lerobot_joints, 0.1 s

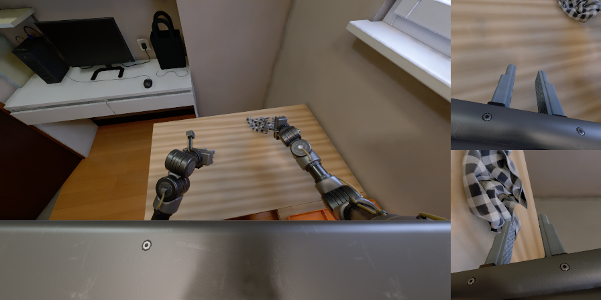R joints 22 22 -29 82 -1 -37 -59, 700 -273 108, 86 5 -50, 50 8 86, 34. L joints -2 1 -26 128 1 -81 11, 464 74 179, 64 -30 -71, -29 -95 14, 28. Torso joints 843. Base. Head 0 58. Camera 119 0 744, 53 0 -85, 0 -100 0
{"right_j1.pos": 22.0, "right_j2.pos": 22.3, "right_j3.pos": -28.6, "right_j4.pos": 81.9, "right_j5.pos": -0.7, "right_j6.pos": -37.2, "right_j7.pos": -58.6, "right_grip.pos": 31, "left_j1.pos": -1.5, "left_j2.pos": 0.9, "left_j3.pos": -25.6, "left_j4.pos": 127.8, "left_j5.pos": 0.9, "left_j6.pos": -80.9, "left_j7.pos": 10.9, "left_grip.pos": 26, "t1.pos": 843.1, "forward.pos": 0.0, "left.pos": 0.0, "turn_left.pos": 0.0, "pan.pos": 0.0, "tilt.pos": 58.1}

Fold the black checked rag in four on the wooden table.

{"right_j1.pos": 26.2, "right_j2.pos": 19.7, "right_j3.pos": -29.5, "right_j4.pos": 71.9, "right_j5.pos": -0.8, "right_j6.pos": -31.9, "right_j7.pos": -59.2, "right_grip.pos": 31, "left_j1.pos": -1.3, "left_j2.pos": 1.4, "left_j3.pos": -26.2, "left_j4.pos": 127.9, "left_j5.pos": 1.0, "left_j6.pos": -80.9, "left_j7.pos": 11.7, "left_grip.pos": 26, "t1.pos": 843.2, "forward.pos": 0.0, "left.pos": 0.0, "turn_left.pos": 0.0, "pan.pos": 0.0, "tilt.pos": 58.1}
